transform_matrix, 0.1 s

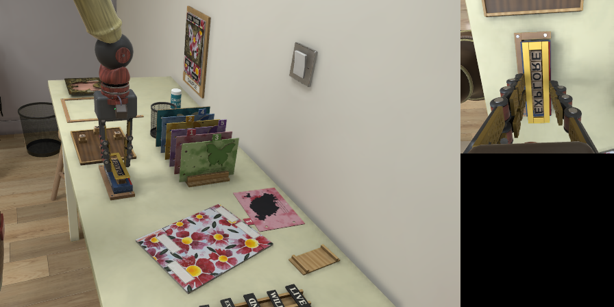R 461 141 66, 1 0 -100, 100 2 1, 35. Camera 297 -796 596, 41 79 -46, 91 -40 11
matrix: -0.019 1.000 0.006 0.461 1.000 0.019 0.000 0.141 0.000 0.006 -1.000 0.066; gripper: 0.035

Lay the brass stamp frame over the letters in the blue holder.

matrix: -0.018 1.000 0.006 0.463 1.000 0.018 0.000 0.139 0.000 0.006 -1.000 0.067; gripper: 0.030
